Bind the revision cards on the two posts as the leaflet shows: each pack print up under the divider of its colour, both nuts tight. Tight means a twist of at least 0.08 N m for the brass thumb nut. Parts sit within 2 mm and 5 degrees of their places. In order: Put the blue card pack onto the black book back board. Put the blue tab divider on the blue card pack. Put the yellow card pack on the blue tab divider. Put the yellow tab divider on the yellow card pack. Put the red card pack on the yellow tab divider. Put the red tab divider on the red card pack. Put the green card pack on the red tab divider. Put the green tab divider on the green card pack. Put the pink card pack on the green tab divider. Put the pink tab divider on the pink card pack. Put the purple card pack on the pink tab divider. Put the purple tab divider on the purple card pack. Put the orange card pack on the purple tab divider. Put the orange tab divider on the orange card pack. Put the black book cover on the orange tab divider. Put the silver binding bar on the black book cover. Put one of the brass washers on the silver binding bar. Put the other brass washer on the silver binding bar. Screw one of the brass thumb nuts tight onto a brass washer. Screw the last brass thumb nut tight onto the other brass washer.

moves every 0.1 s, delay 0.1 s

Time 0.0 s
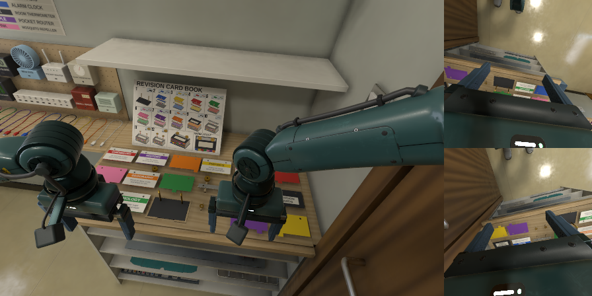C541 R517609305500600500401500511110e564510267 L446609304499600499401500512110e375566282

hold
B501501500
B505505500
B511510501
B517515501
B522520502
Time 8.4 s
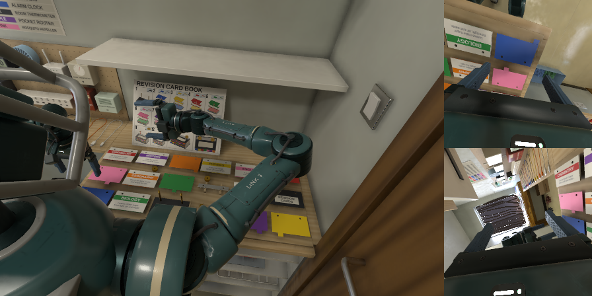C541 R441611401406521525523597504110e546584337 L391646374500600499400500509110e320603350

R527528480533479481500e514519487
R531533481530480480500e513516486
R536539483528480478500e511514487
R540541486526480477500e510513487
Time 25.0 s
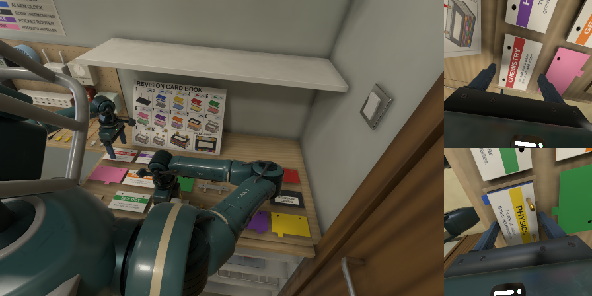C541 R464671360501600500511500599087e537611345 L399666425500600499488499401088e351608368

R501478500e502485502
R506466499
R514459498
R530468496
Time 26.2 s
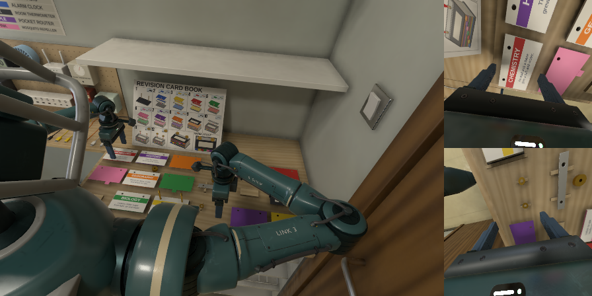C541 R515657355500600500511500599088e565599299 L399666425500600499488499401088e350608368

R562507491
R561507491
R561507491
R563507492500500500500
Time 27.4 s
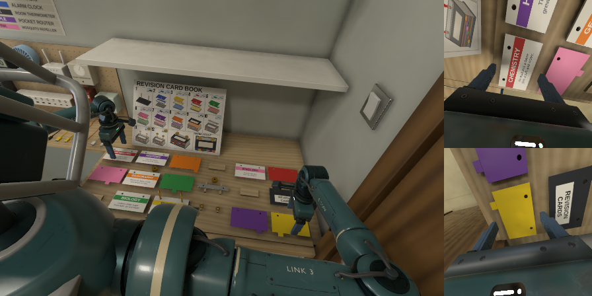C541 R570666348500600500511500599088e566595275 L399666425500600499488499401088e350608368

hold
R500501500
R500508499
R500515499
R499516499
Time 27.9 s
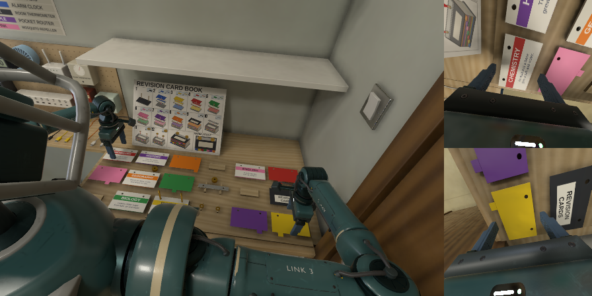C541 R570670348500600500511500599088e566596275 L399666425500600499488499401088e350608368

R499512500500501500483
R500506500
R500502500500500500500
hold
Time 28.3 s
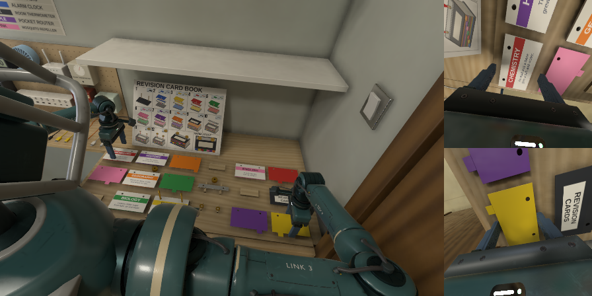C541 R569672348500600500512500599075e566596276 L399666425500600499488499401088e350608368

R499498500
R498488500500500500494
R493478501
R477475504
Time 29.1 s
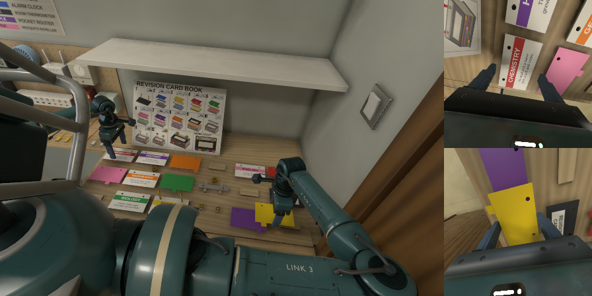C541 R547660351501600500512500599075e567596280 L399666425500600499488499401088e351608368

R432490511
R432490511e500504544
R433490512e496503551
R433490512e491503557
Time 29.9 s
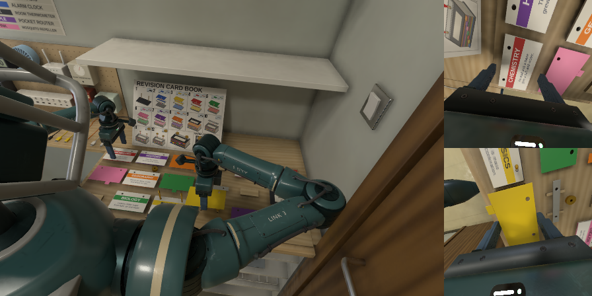C541 R490653359501600500512500599075e556600325 L399667425500600499488499401088e350609368

R444502510
R462509506
R481512503
R494509502
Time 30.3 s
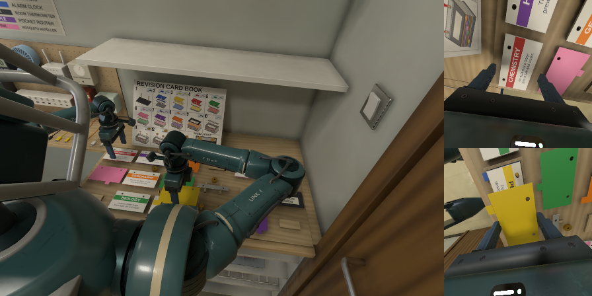C541 R473656362500600500512500599075e544602340 L399666425500600499488499401088e350608368

hold
hold
hold
R490500498
R481501497500500499500
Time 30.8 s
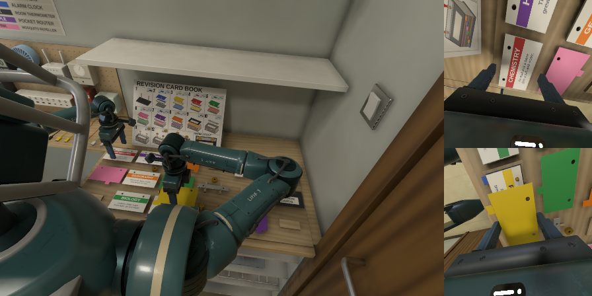C541 R472656362500600500512500599075e543603341 L400666425500600499488499401088e350608368

R479501497
R483501497
R490502498
R496503499
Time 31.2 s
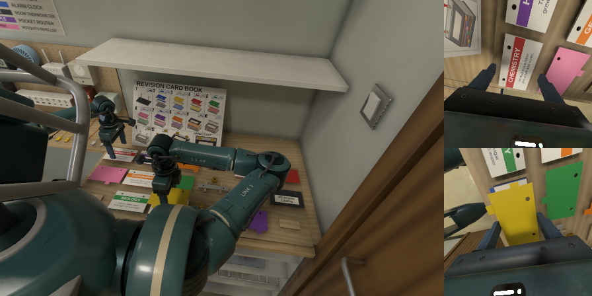C541 R464657361501600500512500599075e537604346 L399666425500600499488499401088e350608368

R500505500
R500507500
R500506500
hold
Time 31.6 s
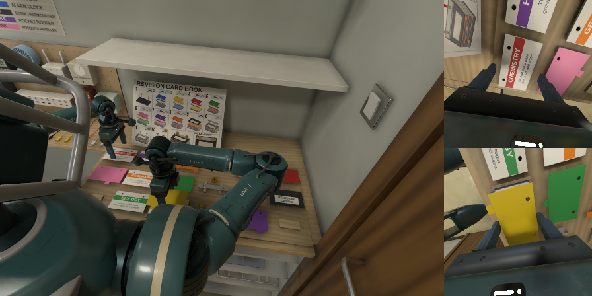C541 R464659361501600500512500599075e537605346 L399666425500600499488499401088e350608368

hold
hold
R500507500 L500509501
R500515500 L500517501501500501500
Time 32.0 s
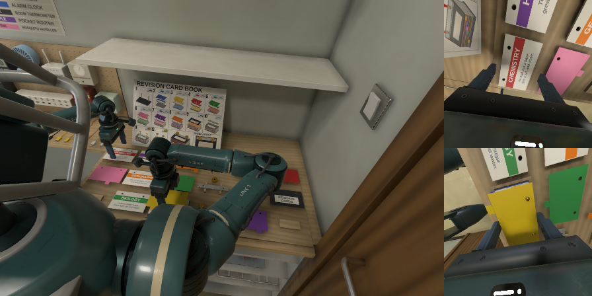C541 R464660361501600500512500599075e537605346 L399667425500600499488499401088e351609368

R500521500 L500519501
R500522500 L500513500
R501517500 L500507500
R500510500500500500510 L500503500500501500482
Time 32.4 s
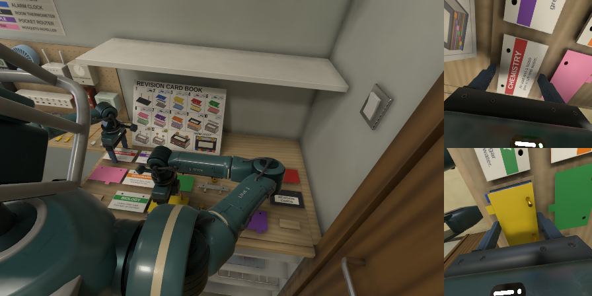C541 R464669361501600500512500599075e537610345 L400673425499600500488500401088e351611368

R500505500500500500509
hold
hold
R500497500500500500504 L500498499
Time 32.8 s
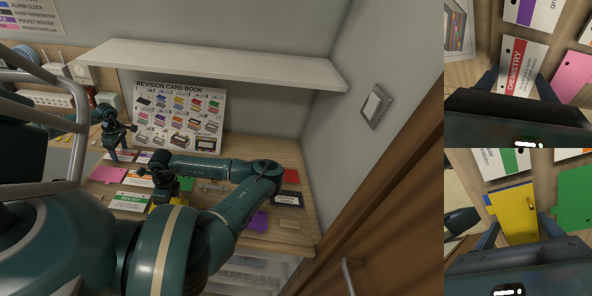C541 R464670361501600500512500599084e537610345 L400673426499600500487500401076e351611368

R500487500 L501488498500500500493
R502475500 L505477495
R510464504 L516473482500499500504
R522462508e515477489 L528476468
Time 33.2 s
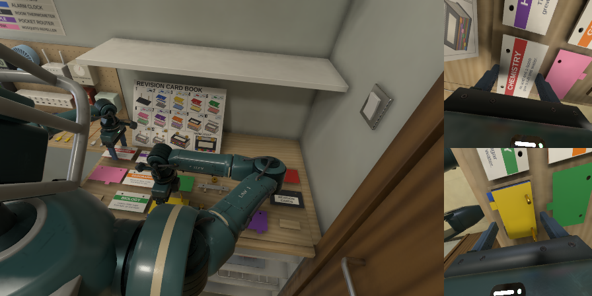C541 R465661361501600500512500599088e538606345 L402666422499600500488500401075e350608368

R539473515e526481477 L537480457
R554489520e533490466 L542483452
R563500523e533496461 L545485450
R565503524 L545485450499500499500
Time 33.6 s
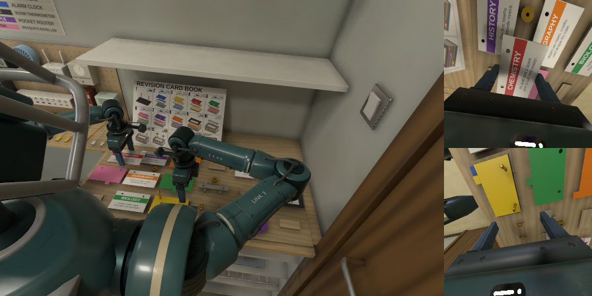C541 R486654369500600500512500599088e551600332 L420658403499600501488501401075e353606369

R565506524500500500500 L544488449
R564507524 L545490448
R564507524 L545494448499500500500
R565506524 L545498449
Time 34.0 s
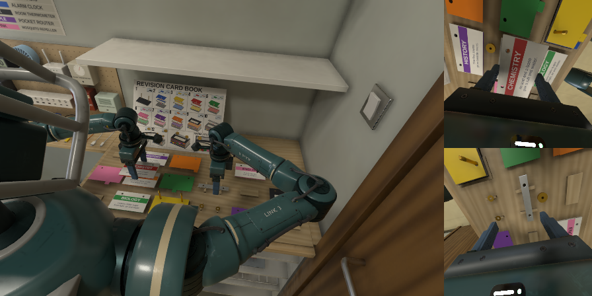C541 R513657380500600499512501599088e558601321 L439654382500600500488500401075e365606372

R564506523 L541502453
R564507524 L537503458
R563507524 L525507471
R564507525 L514510484
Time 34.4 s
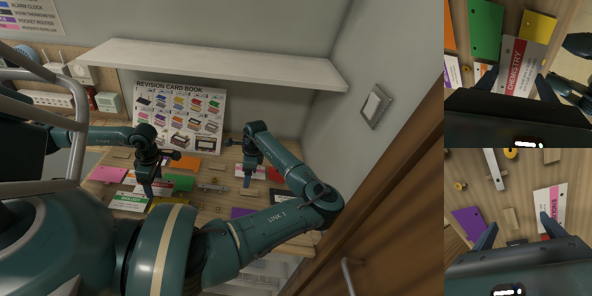C541 R540659391500600499512501599088e559601318 L455655365500600500488500401075e380608372

R563507525e492499516 L505507494
R562507524 Le502505499
R555506521
R546506519 L500501501
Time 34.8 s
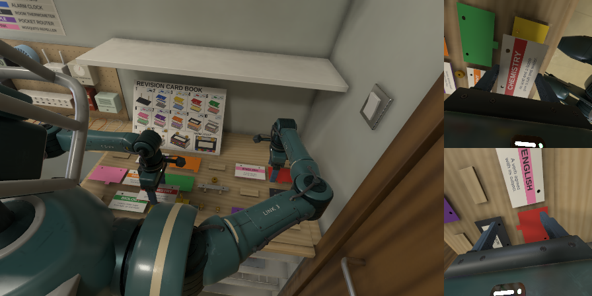C541 R565662400500600499512501599088e554602327 L456657363500600500488500401075e381610372

R535506516
R522510510
R512510506
hold
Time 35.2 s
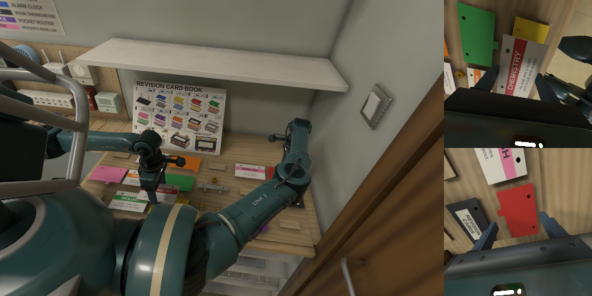C541 R577666405500600499512501599088e547604337 L456657364500600500488500401075e381610372

hold
R499500501501500500500
hold
hold
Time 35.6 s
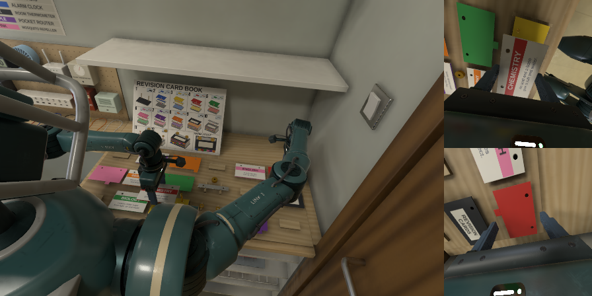C541 R577666405500600500512500599088e547604337 L456657364500600500488500401075e381610372

L509500496
L517501492499500501500
L519502490
L515502493
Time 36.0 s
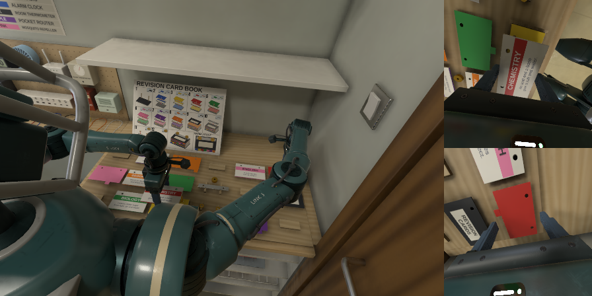C541 R577666405500600500512500599088e547604337 L461657361499600499488499401075e387610371

L509502496
R500500500 L503503498
L501506500
L500507500
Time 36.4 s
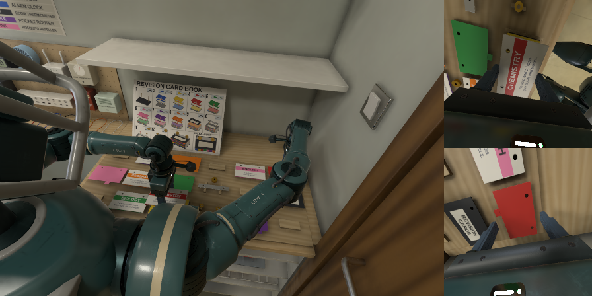C541 R577666405500600500512500599088e547604337 L464659360499600499488499401075e390610371

L500505500
hold
hold
hold
R501508500 L500507500
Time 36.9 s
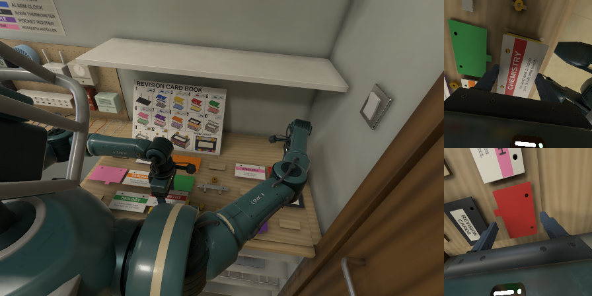C541 R577666405500600500512500599088e547604337 L464660360499600499488499401075e390611371

R503516500 L500515500
R502517501 L500521501
R501512501 L500522501
R500507500 L500517500
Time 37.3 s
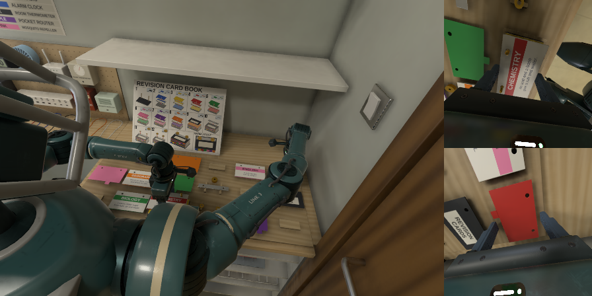C541 R577672406500600500512500599088e544607339 L464667360499600499488499401075e389615370

R500503500499500500483 L500510500500500500510
L500504500500500500509
hold
hold
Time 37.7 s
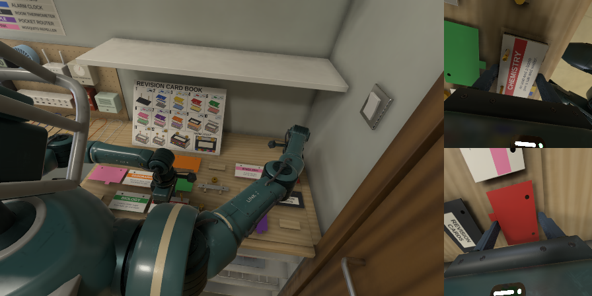C541 R577673406500600499512501599075e543607340 L464671360499600499488499401084e389616369

R500498499 L500498500500500500504
R498488499 L500488500
R495478498500500500494 L499477500
R485477494 L494472500
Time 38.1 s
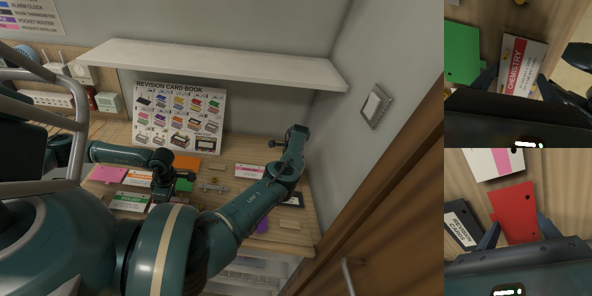C541 R576668405500600499512501599075e546605338 L464666360499600499488499401084e389614370

R474482490 L488472501
R465486486 L482474503
R455489483 L467482505
R446491479 L452492507
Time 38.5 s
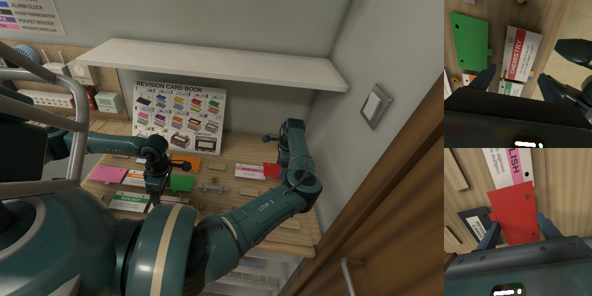C541 R562662399501600500512500599075e556602325 L455656361499600499488499401088e381609372

R440491477e512493478 L442501509501500500500
R436491475 L437507509
R435491475 L435512509500500500500
R436492475 L437514510
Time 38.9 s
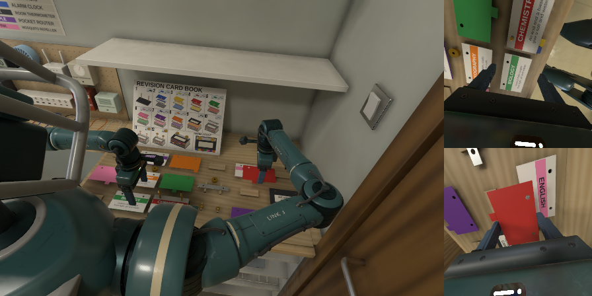C541 R537658389501600500512500599075e560600317 L429658365500600500488500401088e354610369

R436492476 L441516509
R434491476 L446516508
R434491475 L462515505
R435492475 L480513503
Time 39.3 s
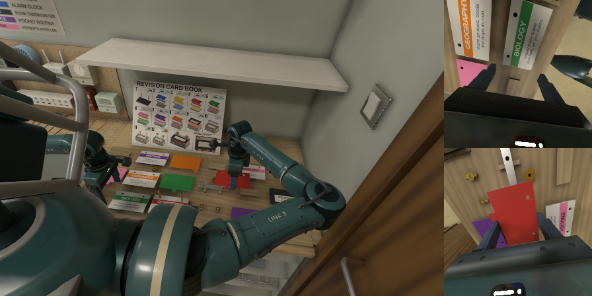C541 R513655379501600500512500599075e558600320 L409663367500600500488500401088e333611359

R435495476e486497527 L493508501
R435498476 L498503501
R438500476
R445502479
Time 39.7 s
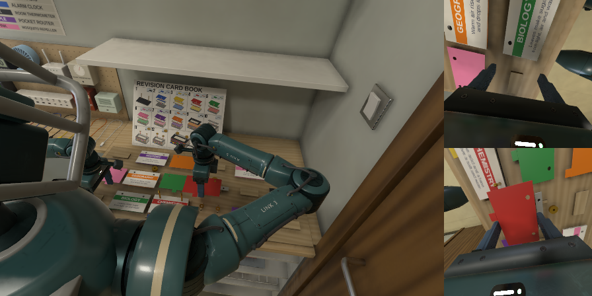C541 R487653368500600500512500599075e551600333 L406666368500600499488499401088e331612358

R463508486
R479512492
R492509497500500500500
hold
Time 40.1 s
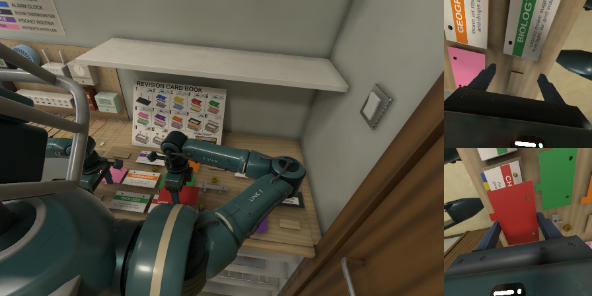C541 R473656362500600500512500599075e544602339 L406666368500600499488499401088e331612358

hold
hold
R491501499
R481502497
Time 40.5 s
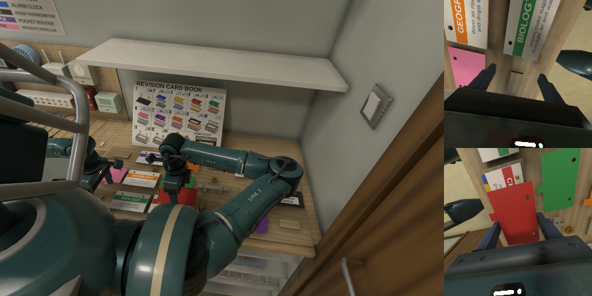C541 R473656362500600500512500599075e543602340 L406666368500600500488499401088e331612358

R479502496
R483501497
R490502498
R497503500
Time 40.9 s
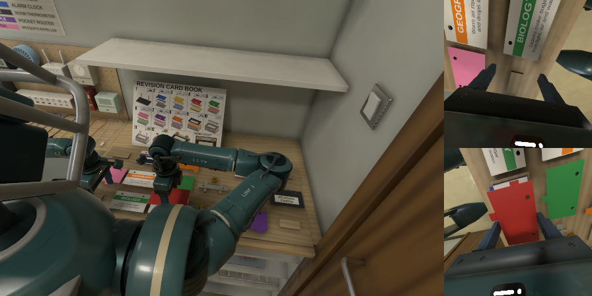C541 R465657360500600500512500599075e538603345 L406666368500600500488499401088e331612358

R500506500
R500508500
hold
R500502500
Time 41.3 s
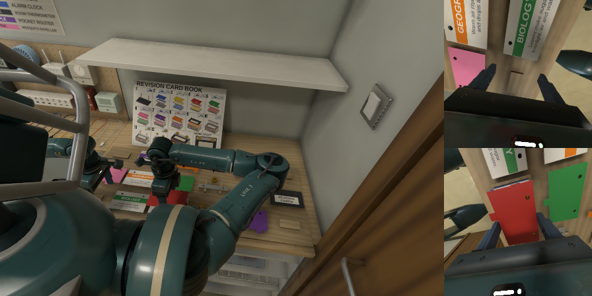C541 R464660360500600500512500599075e538605345 L406666368500600500488499401088e331612358

hold
hold
R500511500
R500521500
R500522500
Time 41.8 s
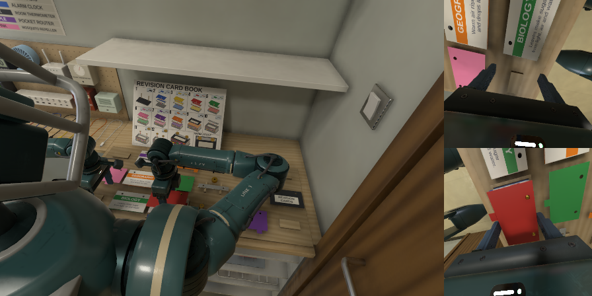C541 R464663360500600500512500599075e538607345 L406666368500600500488499401088e331612358

R500516500500500500510
R500508500500500500509
hold
hold
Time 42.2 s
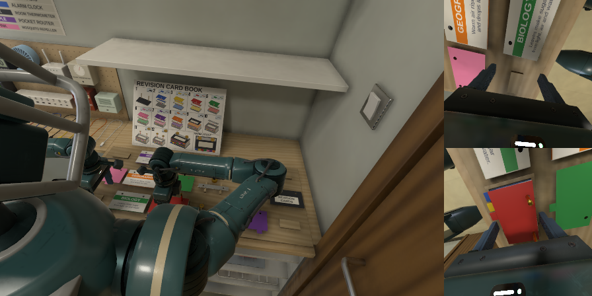C541 R464668360500600500512500599084e538609345 L406666368500600500488499401088e331612358

R500498500500500500504
R500488500
R502477501 L501500500
R510468506 L506498499
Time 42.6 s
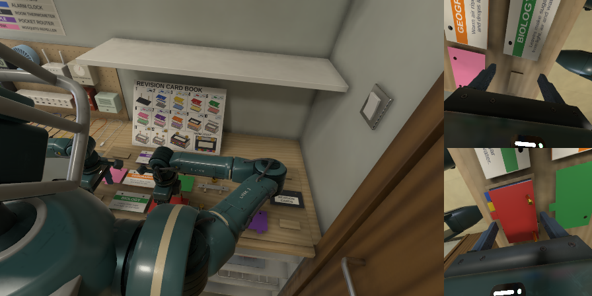C541 R465665360500600500512500599088e538607345 L406666368500600499488499401088e331612358

R521466512 L514496498
R536477522 L527496497
R549490529 L538497495
R556500533e525494472 L541499494
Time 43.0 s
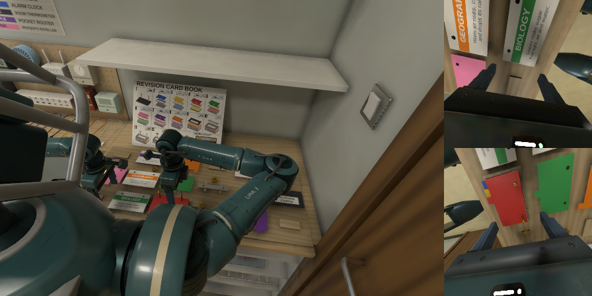C541 R476654367500600500512500599088e546602337 L414665367500600499488499401088e341613364

R557503534e520496475 L537500495
R557506533501500500500e515499479 L525504497
R557509533e511501484 L513506498
R557509534e506501491 L505504499
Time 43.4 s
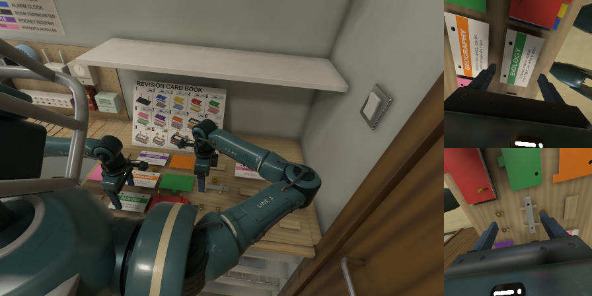C541 R499656382500600500512500599088e553601329 L427666365499600500488499401088e352614368

R557508534 L502501500
R557509533
R556510533
R552510532
